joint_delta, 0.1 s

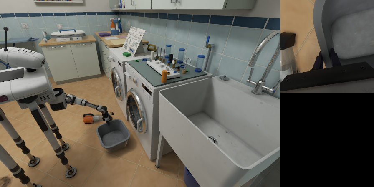R joints -76 65 121 104 -53 -65 -38, 637 102 131, 10 -2 -100, -9 -100 1, 23. Torso joints 184. Base. Camera 285 -1097 1307, 48 70 -53, 82 -57 -1

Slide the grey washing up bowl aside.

R504499501502508496492477
